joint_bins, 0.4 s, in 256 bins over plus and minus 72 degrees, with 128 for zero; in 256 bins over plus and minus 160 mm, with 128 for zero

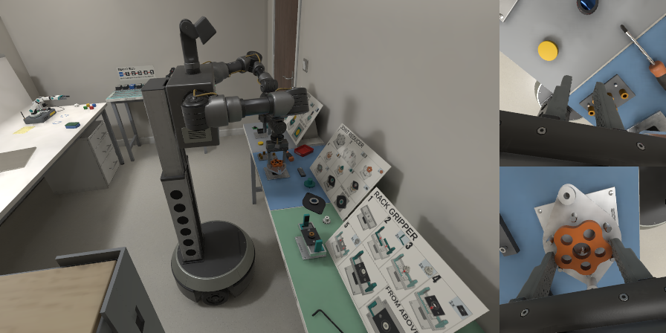R joints 92 -4 -118 100 -62 -3 -79, 422 -3 77, 0 0 -100, -100 -2 0, 71. L joints 96 42 -118 122 -67 -9 23, 422 285 117, 0 0 -100, 58 -82 0, 29. Torso joints 793. Base. Camera 167 -1154 818, 8 83 -55, 99 -12 -4

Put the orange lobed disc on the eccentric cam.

127 128 128 127 128 128 128 142 128 128 128 128 128 128 128 68 128 128 128 128
